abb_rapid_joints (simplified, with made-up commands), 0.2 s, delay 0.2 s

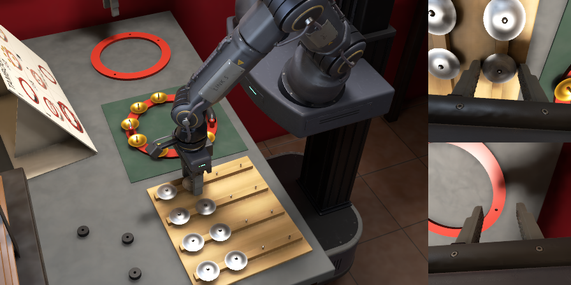R joints 20 27 -7 99 -21 47 -24, 430 -402 911, 0 0 -100, 21 -98 0, 44. L joints 15 38 7 113 -45 34 32, 418 257 829, 0 -1 -100, 6 -100 1, 52. Torso joints 528. Camera 681 1041 1766, -27 -66 -70, -93 37 0
T_ROB_R: MoveAbsJ [19.6,26.5,-6.6,99.1,-20.8,47.3,-24.3], v10, fine, tool0;
T_ROB_R: g_MoveTo 44.2;
T_ROB_L: MoveAbsJ [15.4,38.1,6.8,112.8,-45.5,34.0,32.2], v10, fine, tool0;
T_ROB_L: g_MoveTo 51.5;
Set_torso [527.8];

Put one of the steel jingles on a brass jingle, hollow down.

T_ROB_L: MoveAbsJ [15.5,36.9,7.4,112.9,-44.7,35.1,31.6], v30, fine, tool0;
T_ROB_L: g_MoveTo 39.4;
